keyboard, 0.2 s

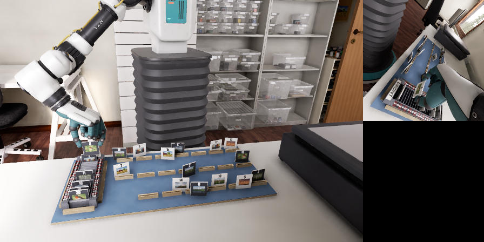R -262 345 628, 0 100 0, 99 0 17, 27, tips 15 17 124, 15 74 125, 7 43 69, -10 40 61, -21 40 55. Base. Camera 460, 1 39 92, 100 -2 0

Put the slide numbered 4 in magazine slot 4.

> a14 f2 w3 q1 x15
